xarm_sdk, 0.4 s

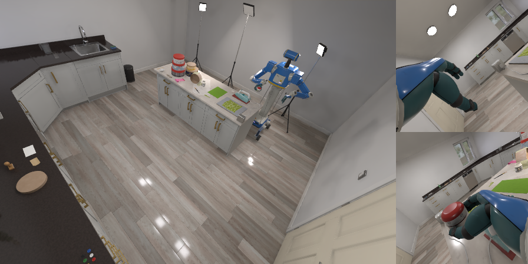R 529 -120 267, 77 56 -31, 59 -81 0, 55, tips 16 12 124, 21 82 125, 4 82 125. L 538 272 271, 63 -11 -77, -76 13 -64, 79, tips 15 0 125, 21 -94 125, 4 -94 125. Base. Camera 2934 533 1527, -58 -39 -72, -66 74 12
right.set_servo_cartesian([529.3, -120.4, 267.1, 179.8, -72.0, 36.0])
right.set_gripper_position(483)
right.move_thumb(16.0, 12.5, 124.4)
right.move_index(20.5, 81.8, 125.3)
right.move_middle(3.9, 82.4, 125.2)
left.set_servo_cartesian([538.1, 272.1, 270.8, -140.2, 0.0, -100.0])
left.set_gripper_position(698)
left.move_thumb(14.8, -0.1, 124.7)
left.move_index(20.7, -94.0, 125.2)
left.move_middle(4.3, -94.0, 125.2)
base.move(0.0, 0.0, 0.0)

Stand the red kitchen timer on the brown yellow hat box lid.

right.set_servo_cartesian([529.0, -121.5, 267.4, 179.9, -72.1, 35.9])
right.set_gripper_position(352)
right.move_thumb(20.5, 57.6, 110.3)
right.move_index(20.0, 52.1, 118.5)
right.move_middle(4.3, 65.5, 121.3)
left.set_servo_cartesian([537.9, 271.1, 271.3, -140.2, 0.0, -100.1])
left.set_gripper_position(700)
left.move_thumb(14.7, 0.3, 124.7)
left.move_index(20.6, -94.1, 125.2)
left.move_middle(4.6, -93.7, 125.2)
base.move(0.0, -131.0, -0.1)
